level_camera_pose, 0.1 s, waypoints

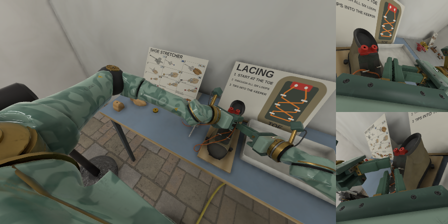R 290 395 299, -35 31 88, 90 36 23, 14. L 280 375 326, 93 33 17, 29 -33 -90, 3. Base. Camera 572, 0 72 69, 100 0 0
R573599325465531588590536523014 L570594332593533517529467410003 B500500500

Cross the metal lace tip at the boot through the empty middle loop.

R572599327465532588590536522014 L570594332592533519530467410000
